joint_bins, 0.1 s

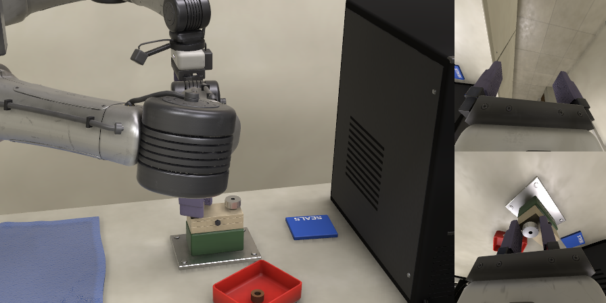R joints 91 42 -105 125 82 -78 113, 405 -153 95, 0 0 -100, 49 87 0, 34. L joints 90 45 -92 118 89 -88 73, 450 175 161, 0 0 -100, 0 100 0, 94. Torso joints 387. Camera 223 -1149 650, 21 89 -42, 97 -22 1

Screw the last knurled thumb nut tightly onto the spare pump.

128 128 128 128 128 128 85 93 128 128 128 128 128 128 128 254 128
